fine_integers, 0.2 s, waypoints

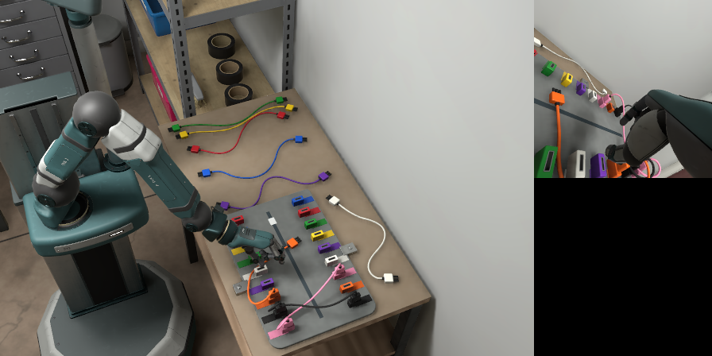R 391 455 92, 32 27 -91, 45 80 39, 25, tips 15 19 124, 15 75 125, 6 43 74. Base. Camera 1179 123 1434, -60 24 -76, 38 92 0
39095,45508,9220,7678,27520,5132,2470,1471,1939,12382,1481,7468,12502,638,4350,7403,0,0,0

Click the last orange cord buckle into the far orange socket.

38298,46135,9206,9394,28089,6053,2445,1499,2002,12371,1477,7473,12500,635,4392,7343,23,0,1
